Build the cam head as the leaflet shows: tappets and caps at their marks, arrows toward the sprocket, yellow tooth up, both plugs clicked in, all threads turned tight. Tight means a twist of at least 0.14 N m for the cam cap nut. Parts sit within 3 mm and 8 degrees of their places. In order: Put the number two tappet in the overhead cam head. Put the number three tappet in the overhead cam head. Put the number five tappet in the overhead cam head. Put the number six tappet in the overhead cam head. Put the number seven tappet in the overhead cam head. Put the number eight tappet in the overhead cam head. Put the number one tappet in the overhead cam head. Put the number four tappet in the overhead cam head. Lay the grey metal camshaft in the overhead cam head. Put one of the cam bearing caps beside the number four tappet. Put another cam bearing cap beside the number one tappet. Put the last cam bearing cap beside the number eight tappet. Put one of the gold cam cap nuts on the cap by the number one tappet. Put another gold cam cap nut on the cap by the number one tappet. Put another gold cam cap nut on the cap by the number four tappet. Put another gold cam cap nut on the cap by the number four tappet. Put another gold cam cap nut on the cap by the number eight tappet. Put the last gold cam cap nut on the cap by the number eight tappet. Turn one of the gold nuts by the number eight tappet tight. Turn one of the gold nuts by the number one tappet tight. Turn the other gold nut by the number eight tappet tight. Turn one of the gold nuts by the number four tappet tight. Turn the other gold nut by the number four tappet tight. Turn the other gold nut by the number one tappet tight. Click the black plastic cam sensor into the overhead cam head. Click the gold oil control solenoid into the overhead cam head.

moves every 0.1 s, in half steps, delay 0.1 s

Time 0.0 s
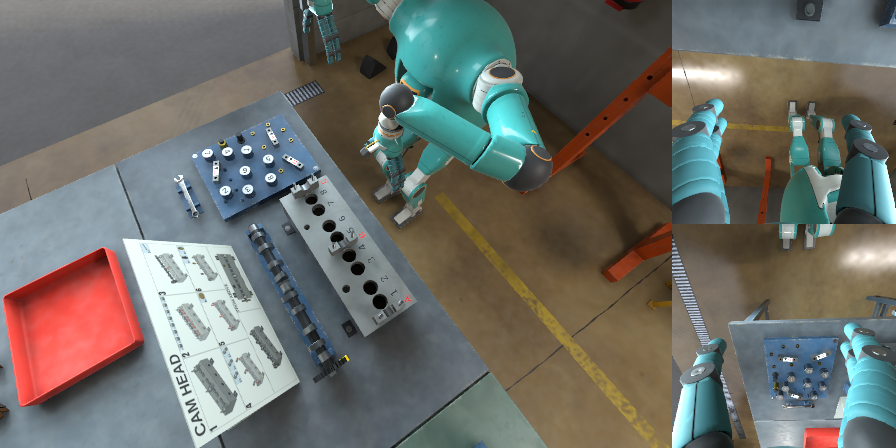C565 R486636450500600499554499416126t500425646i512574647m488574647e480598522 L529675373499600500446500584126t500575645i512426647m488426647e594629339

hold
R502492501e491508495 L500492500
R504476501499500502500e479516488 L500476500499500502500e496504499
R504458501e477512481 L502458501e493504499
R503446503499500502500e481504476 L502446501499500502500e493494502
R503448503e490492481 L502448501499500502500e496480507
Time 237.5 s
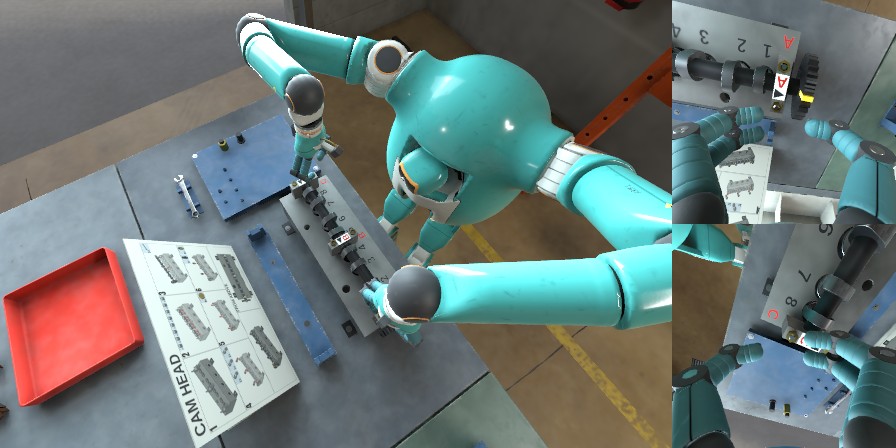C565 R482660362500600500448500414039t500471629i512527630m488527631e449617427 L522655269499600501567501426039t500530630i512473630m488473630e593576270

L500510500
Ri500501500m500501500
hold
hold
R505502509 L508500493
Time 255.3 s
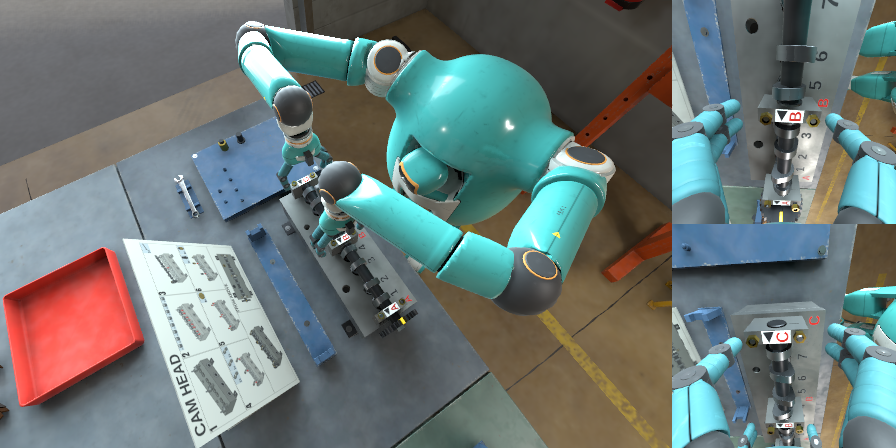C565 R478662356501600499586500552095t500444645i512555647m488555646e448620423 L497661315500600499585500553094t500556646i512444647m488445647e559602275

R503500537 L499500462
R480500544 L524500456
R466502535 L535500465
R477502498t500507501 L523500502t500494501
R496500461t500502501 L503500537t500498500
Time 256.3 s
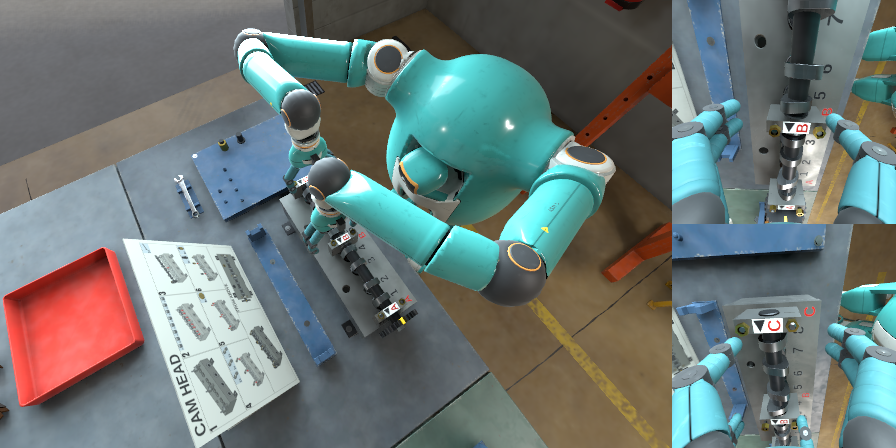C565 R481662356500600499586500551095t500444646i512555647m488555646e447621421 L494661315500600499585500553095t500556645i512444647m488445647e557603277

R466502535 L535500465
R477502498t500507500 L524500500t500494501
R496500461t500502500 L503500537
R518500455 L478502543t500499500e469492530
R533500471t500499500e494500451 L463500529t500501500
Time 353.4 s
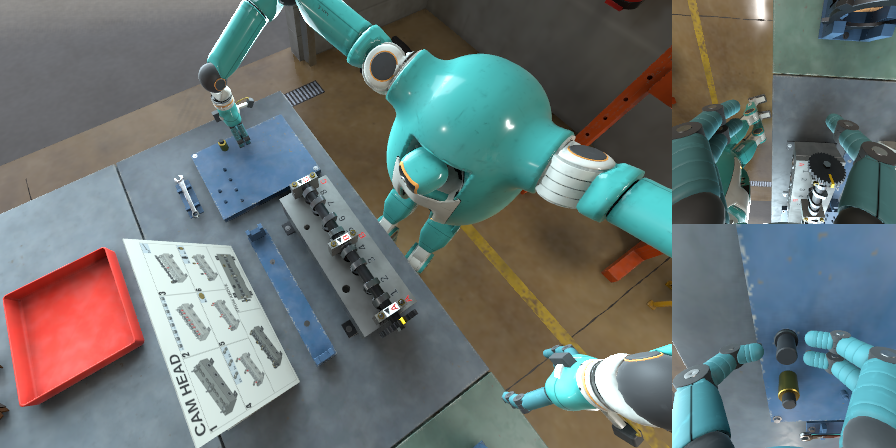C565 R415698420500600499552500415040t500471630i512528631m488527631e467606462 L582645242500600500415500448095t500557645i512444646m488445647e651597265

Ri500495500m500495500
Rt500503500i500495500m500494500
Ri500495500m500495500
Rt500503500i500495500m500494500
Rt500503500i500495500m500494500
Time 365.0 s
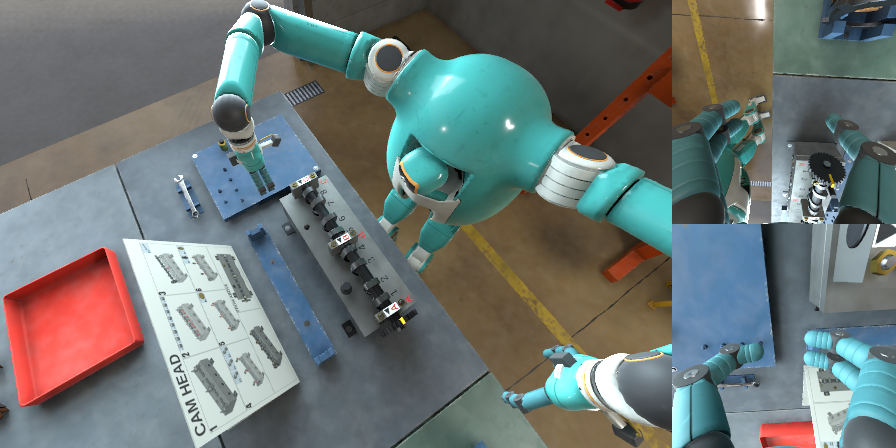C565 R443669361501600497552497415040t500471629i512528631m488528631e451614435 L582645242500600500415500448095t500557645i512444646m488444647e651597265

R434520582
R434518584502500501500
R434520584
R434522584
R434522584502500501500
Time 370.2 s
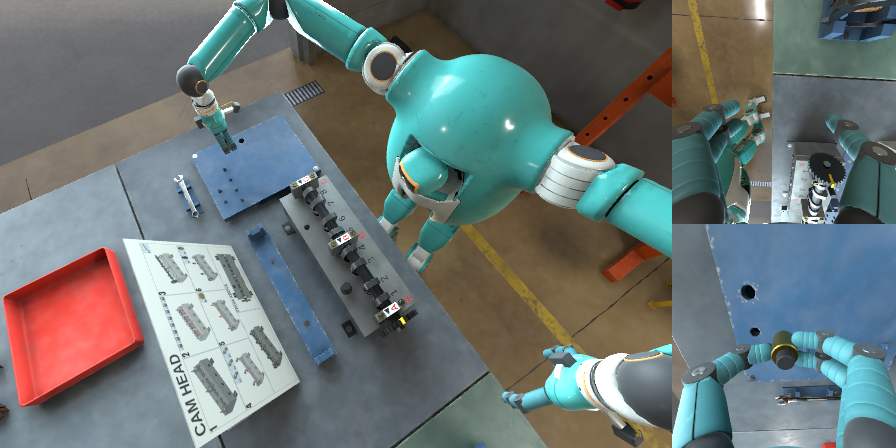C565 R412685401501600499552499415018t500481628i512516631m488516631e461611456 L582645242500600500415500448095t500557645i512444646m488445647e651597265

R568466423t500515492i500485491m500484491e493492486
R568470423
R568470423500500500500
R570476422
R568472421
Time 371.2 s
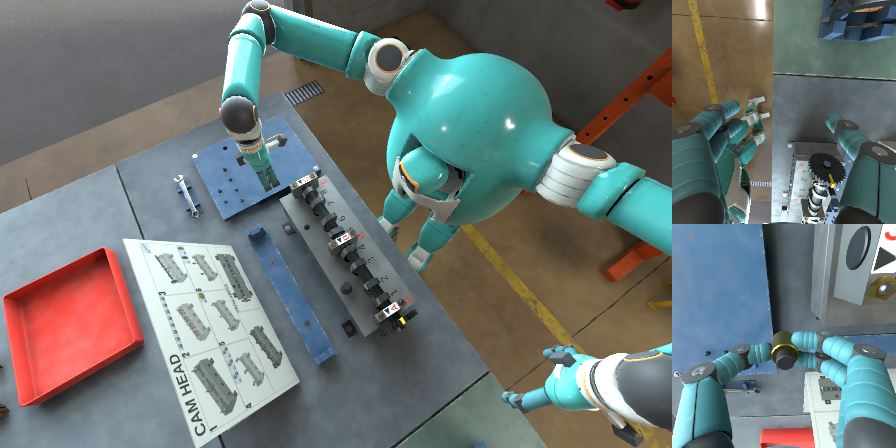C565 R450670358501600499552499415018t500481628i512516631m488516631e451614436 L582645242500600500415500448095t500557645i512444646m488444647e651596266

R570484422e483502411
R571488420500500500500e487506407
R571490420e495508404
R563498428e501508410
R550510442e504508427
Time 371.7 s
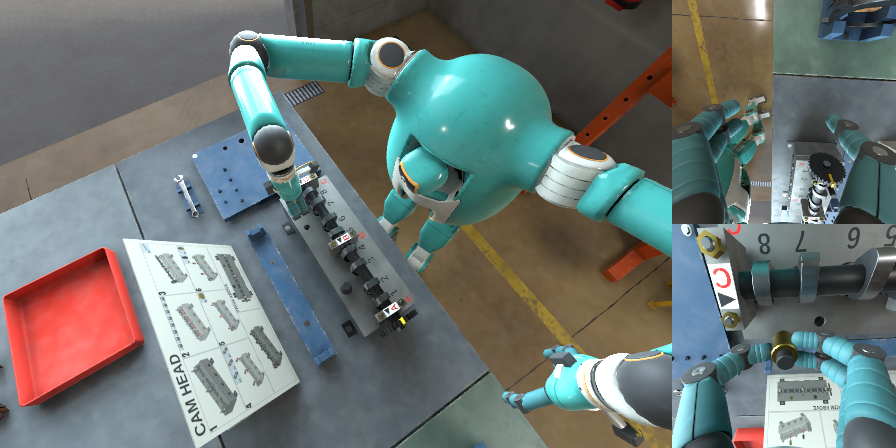C565 R470666337501600500552499415018t500481628i512516631m488516631e447616411 L582644242500600500415500448095t500557645i512444646m488444647e651597266

R535516461
R517512481
R505508494
R501504498
hold
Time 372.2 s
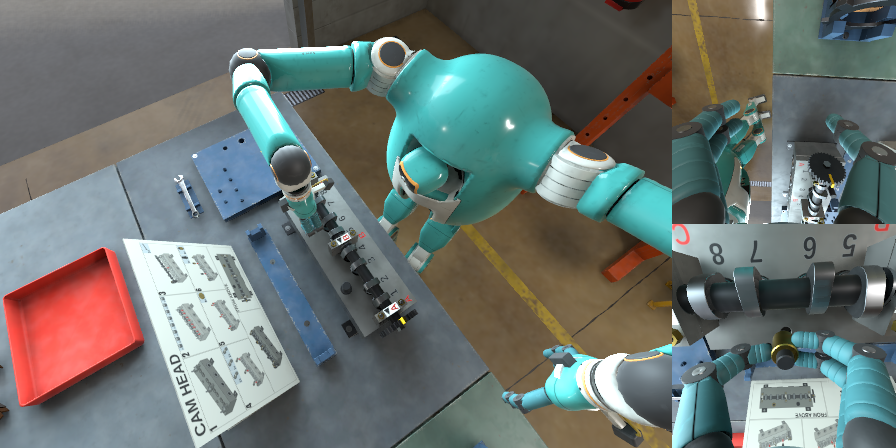C565 R476670329501600500552499415018t500481629i512516631m488516631e448618399 L582645242500600500415500448095t500557645i512444646m488445647e651597265

hold
hold
R502508501494500499500
R503514499490500498500
R501516498
R501516498
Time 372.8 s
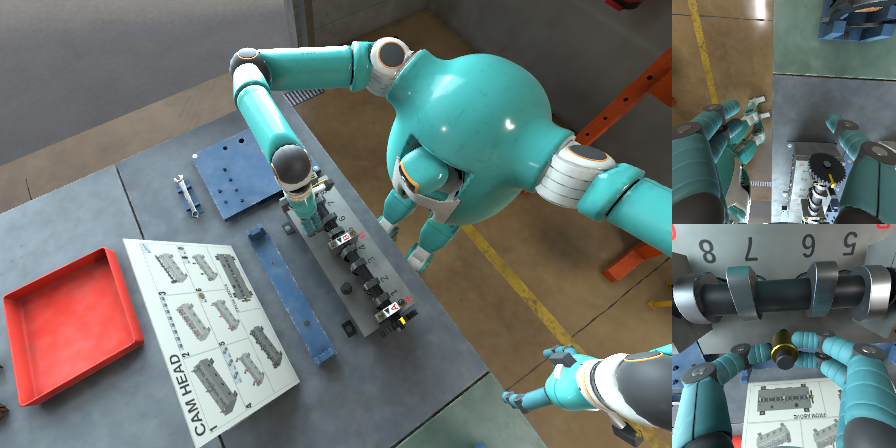C565 R477672329502600495552495415018t500481629i512516631m488516631e448620401 L582645242500600500415500448095t500557645i512444646m488445647e651597265

R501518498
R500516500
R500508500
Rt500514493i500485490m500484490
hold
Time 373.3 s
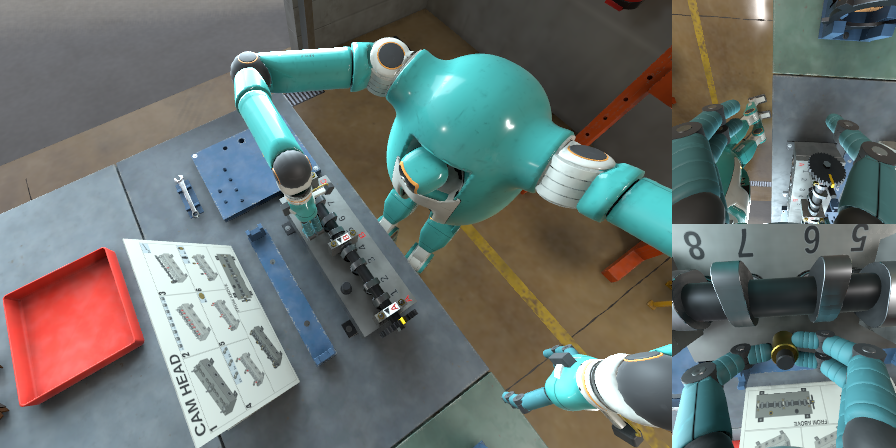C565 R477675329502600495552495415018t500481629i512516631m488516631e448622401 L582645242500600500415500448095t500557645i512444646m488445647e651597265

hold
R500506500
R500512500
R500512500
R500516500
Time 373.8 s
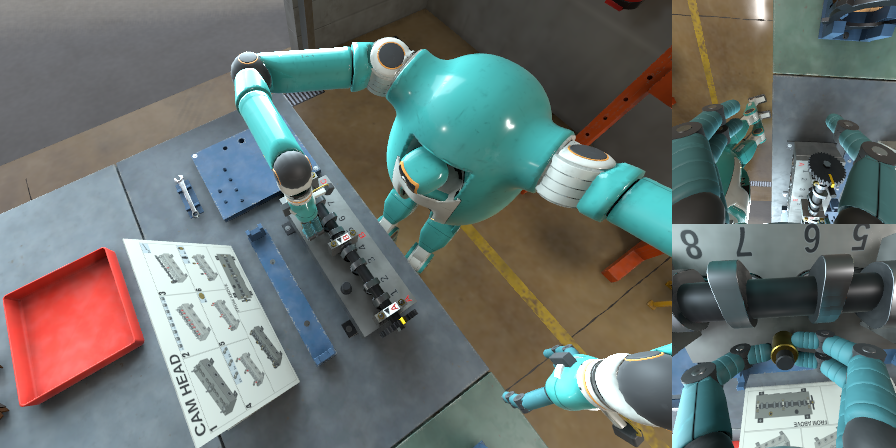C565 R477676329502600495552495415018t500481628i512515630m488516631e447622401 L582645242500600500415500448095t500557645i512444646m488444647e651597266

R500520500
R499524502
Rt500516491i500486493m500485492
hold
R499514502
R499506502
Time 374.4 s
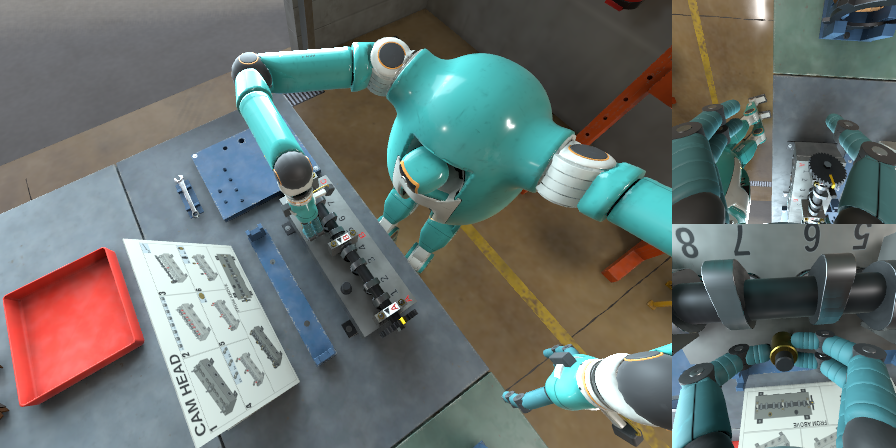C565 R477677329502600494552494415018t500480627i512515629m488516630e447623401 L582645242500600500415500448095t500557645i512444646m488444647e651597265

R499500502
R499496502
R499494502
R499492502
hold
hold
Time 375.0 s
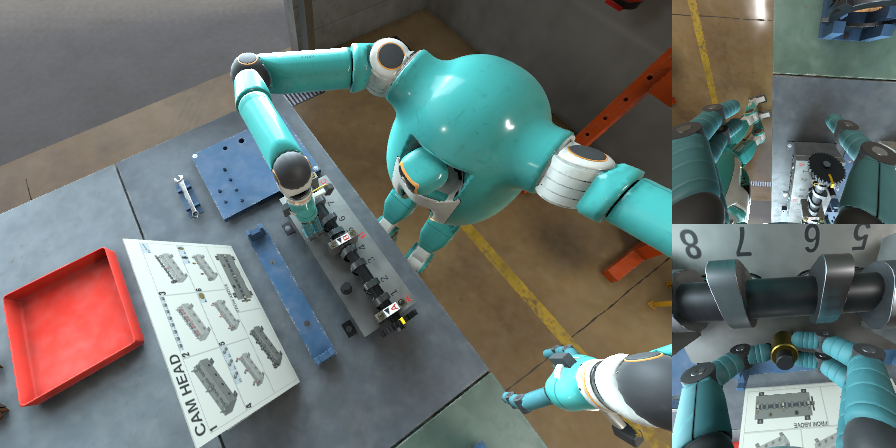C565 R477676329502600495552495415018t500481628i512515631m488516631e447623401 L582645242500600500415500448095t500557645i512444646m488445647e651597265

R500498500t500512493i500489493m500488493
R500500500t500504498i500496498m500496498
Rt500499500i500501500m500501500
Rt500498500i500502500m500502500
Rt500496500i500504500m500504500
R502500501t500496500i500504500m500504500
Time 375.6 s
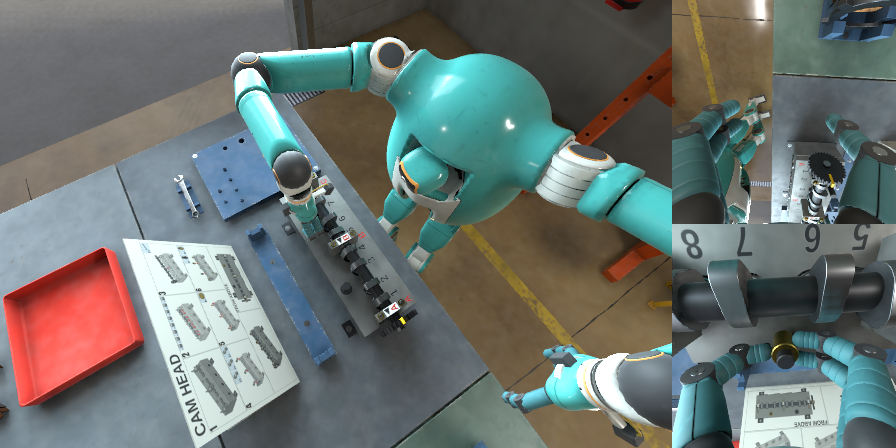C565 R477676329502600495552495415020t500480629i512517631m488517632e447622401 L582645242500600500415500448095t500557645i512444646m488444647e651597266

R502486501t500491500i500511499m500510499
R500468500t500493500
R500452500t500496501i500506500
R498440504
R491432520
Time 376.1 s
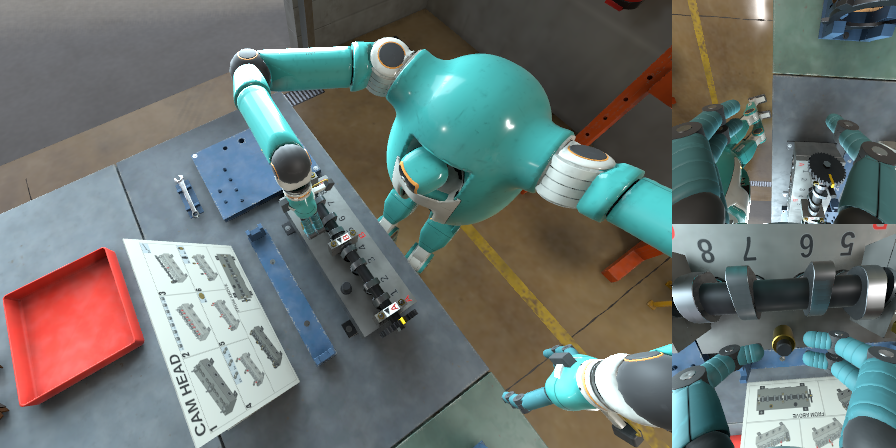C565 R477670329502600495552495415039t500471629i512527630m488527631e448619401 L582645242500600500415500448095t500557645i512444646m488445647e651597265

R484428541
R479430561
R473434574e505464577
R470440581e510466586
R469444583e515470588
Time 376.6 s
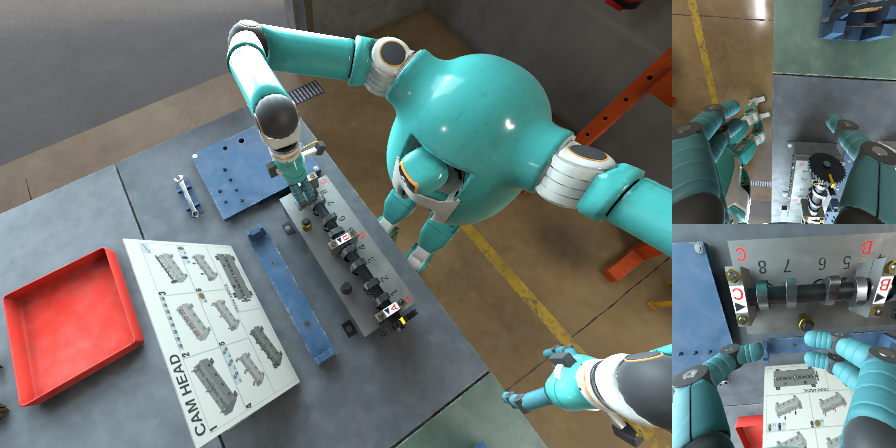C565 R472651341502600495552494415040t500471630i512528631m488528631e448610414 L582645242500600500415500448095t500557645i512444646m488444647e651597265

R473454580
R474464572
R481484553
R488498532
R494502513
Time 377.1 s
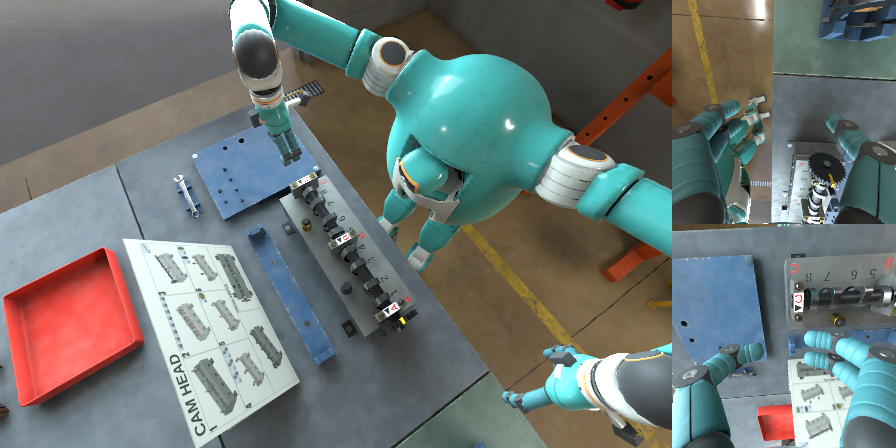C565 R465640362502600495552494415040t500471630i512528631m488528631e453604435 L582645242500600500415500448095t500557645i512444646m488444647e651597265

hold
hold
hold
hold
hold
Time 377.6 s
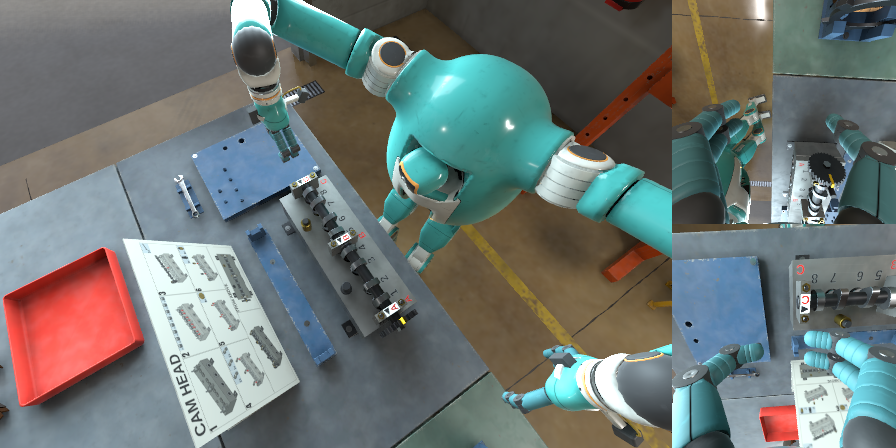C565 R464640363502600495552495415040t500471630i512528631m488528631e454604437 L582645242500600500415500448095t500557645i512444646m488444647e651597265

hold
hold
hold
hold
hold
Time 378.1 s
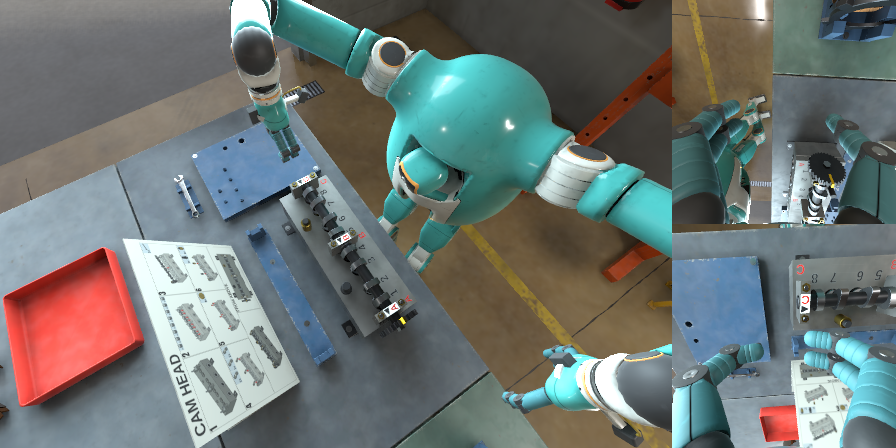C565 R464640363502600495552495415040t500471630i512528631m488528631e454604437 L582645242500600500415500448095t500557645i512444646m488444647e651597265

done
